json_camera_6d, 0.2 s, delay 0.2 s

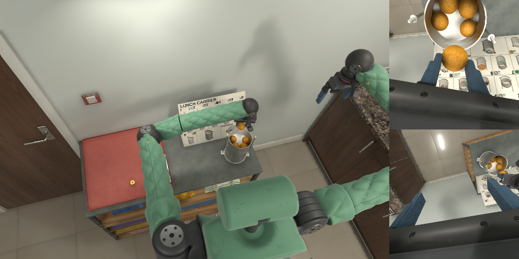R 567 -130 1160, -3 51 86, -97 18 -14, 110. L 259 -29 1543, -2 38 93, -100 -7 1, 41. Base. Camera 1611, 3 -51 -86
{"right": {"position": [0.567, -0.130, 1.160], "rotation": [0.230, 0.844, -0.485, -0.973, 0.183, -0.143], "gripper": 0.110}, "left": {"position": [0.259, -0.029, 1.543], "rotation": [-0.070, 0.923, -0.379, -0.997, -0.073, 0.007], "gripper": 0.041}, "base": [0.000, 0.000, 0.000]}

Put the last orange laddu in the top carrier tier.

{"right": {"position": [0.564, -0.130, 1.159], "rotation": [0.230, 0.844, -0.485, -0.973, 0.182, -0.144], "gripper": 0.110}, "left": {"position": [0.266, -0.010, 1.587], "rotation": [-0.070, 0.925, -0.374, -0.997, -0.071, 0.011], "gripper": 0.039}, "base": [0.000, 0.000, 0.000]}
